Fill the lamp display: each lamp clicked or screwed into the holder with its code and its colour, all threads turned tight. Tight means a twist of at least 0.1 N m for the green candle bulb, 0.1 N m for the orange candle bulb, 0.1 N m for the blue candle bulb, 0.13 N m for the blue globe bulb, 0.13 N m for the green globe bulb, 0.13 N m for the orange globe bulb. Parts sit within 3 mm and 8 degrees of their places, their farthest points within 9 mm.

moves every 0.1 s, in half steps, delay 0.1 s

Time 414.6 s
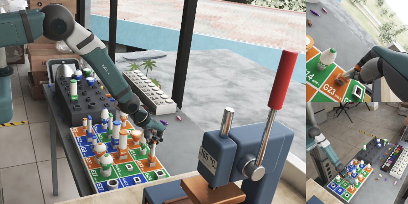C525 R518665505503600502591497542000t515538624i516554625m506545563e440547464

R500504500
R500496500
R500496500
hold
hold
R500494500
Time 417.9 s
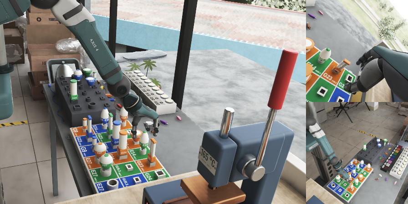C525 R507648498500600500593499536043t515507624i515586625m506543574e430526466

B461500501
B456500501
R500500500 B452500501
B447500502
B444500502
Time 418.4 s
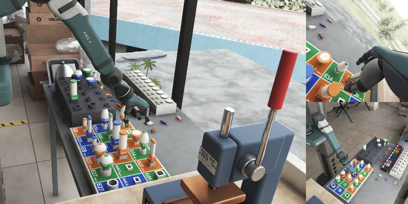C525 R498648520500600500593499536043t515507624i515586625m506543574e420526489

B440500502
B437500502
B434500502
B431500502
B430500502
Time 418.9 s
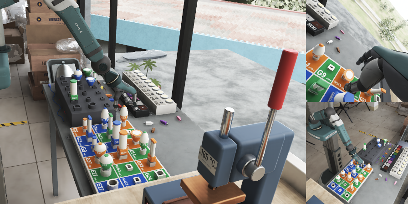C525 R485648548500600500593500537043t515507624i515586625m506543574e409526514

B428500502
B427500502
B426500502
B425500502
B425500502
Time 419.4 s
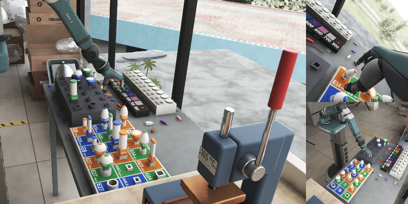C525 R466648588500600500593499538043t515507624i515586625m506543574e389526557

B425500502
B427500503
B428500503
B429500502
B431500502
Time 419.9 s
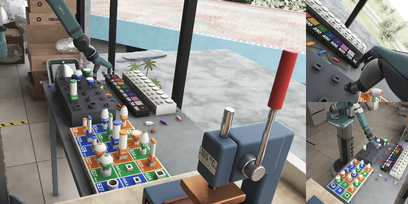C525 R448648626500600500592499538043t515507624i515586625m506543574e371526594

B434500502
B436500502
B439500502
B443500502
B447500501
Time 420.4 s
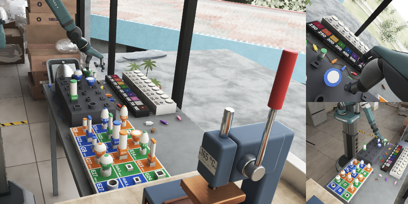C525 R433648658501600500592499539043t515507624i515586625m506543574e356526625

B451500501
B455500501
B460500501
B465500501
B470500501
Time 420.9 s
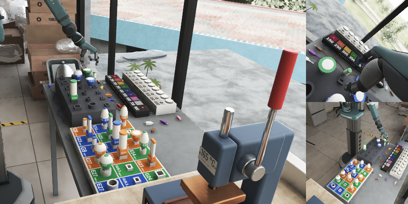C525 R421648681501600500592499539043t515507624i515586625m506543574e346526646

B475500501
B480500501
B485500500
B491500500
hold
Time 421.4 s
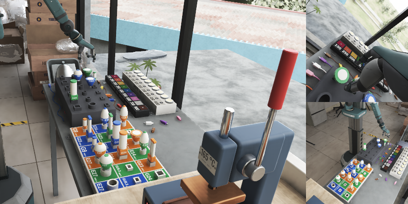C525 R416648691501600500592499540043t515507624i515586625m506543574e341526655

hold
hold
hold
hold
R500520504
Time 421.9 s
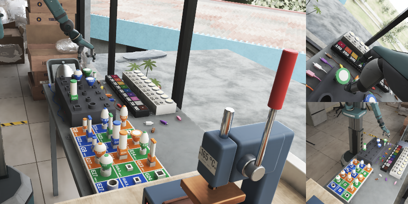C525 R416648691500600500592499540043t515507624i515586625m506543574e341526655

R501540506
R504554507500498500500
R503558505
R499546503500500500500
R498530501
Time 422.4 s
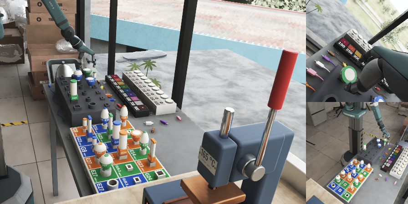C525 R416660693500600500591500540043t515507624i515586625m506543574e345536657

R500516500
hold
hold
R499498498
Rt500505500i500496500
hold
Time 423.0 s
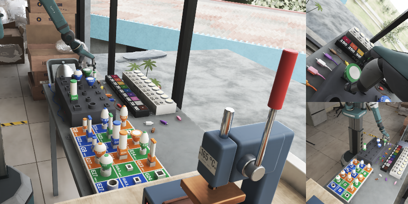C525 R416663693500600500592500540042t515507624i515586625m506543574e346538657

Rt500505500i500495500
Rt500504500i500495500
Ri500495500
Rt500503500i500495500
Rt501502500i501497500
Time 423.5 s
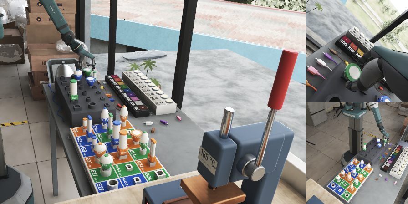C525 R416663693500600500592500540033t515513624i515578626m506543574e346538657

Rt501508499i501493499m500500498
Rt501513498i502487498m500500497
Rt500514498i501486498m500500497
R500498500t500515498i501485497m500500497
R500488500t501515498m500500497
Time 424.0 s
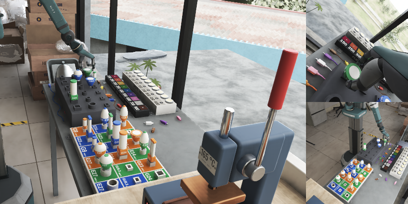C525 R417663693500600500592500540031t515515624i515577625m506544571e346538657

R500474500m500500497
R497452499m500500497
R495436498
R487424493m500500497
R477420488
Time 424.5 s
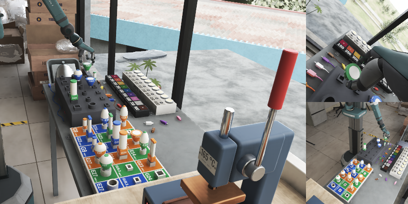C525 R415649692500600500592500540031t515515624i515577625m506544566e341526656

R464434481m500500497
R455454477
R458476478
R466490485m500501499
R482498492
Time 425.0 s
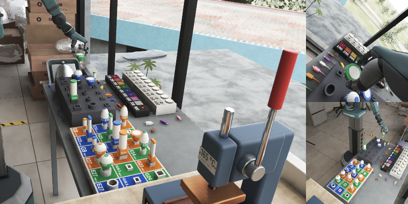C525 R405638687500600500592500540031t515515624i515577625m506544563e334513652

R494498497
hold
R500500500
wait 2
B501500500
B505500500
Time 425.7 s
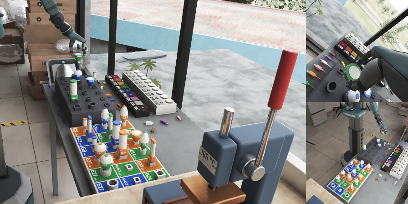C525 R405638687500600500592500540031t515515624i515577625m506545563e334513652

B511500500
B517500500
B522500499
B527500499
B532500499
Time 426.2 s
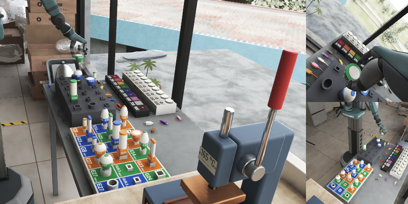C525 R408638679500600500592500540031t515515624i515577625m506545563e338513643

B538500499
B542500499
B547500499
B551500498
B555500498
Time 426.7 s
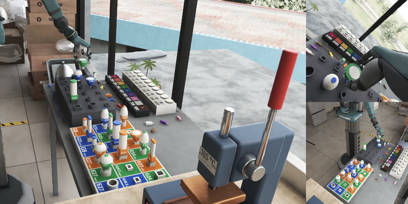C525 R418638659500600500592500540031t515515624i515577625m506545563e349513622

B559500498
B562500498
B565500498
B568500498
B570500498
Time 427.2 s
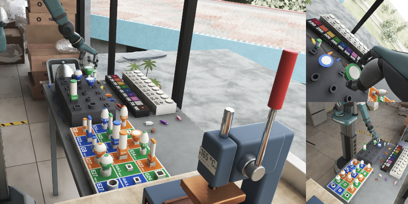C525 R433638628500600500592500539031t515515624i515577625m506545563e364513591

B572500498
B573500498
B574500498
B575500498
B575500498
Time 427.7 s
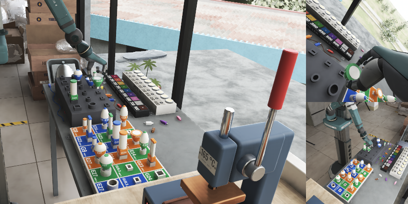C525 R451638592500600500592500538031t515515624i515577625m506545563e381513555

B575500498
B574500498
B572500498
B570500498
B568500498
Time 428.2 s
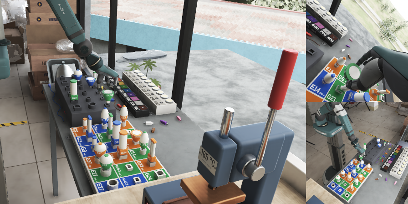C525 R468638555500600500593500538031t515515624i515577625m506545563e398513518

B566500498
B564500498
Rt502516498i501486498 B560500498
B557500499
B553500499
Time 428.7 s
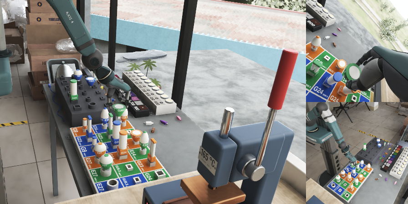C525 R483638523500600500593500537031t515515624i515577625m506545563e413513487

B548500499
B544500499
B540500499
B535500499
B529500499
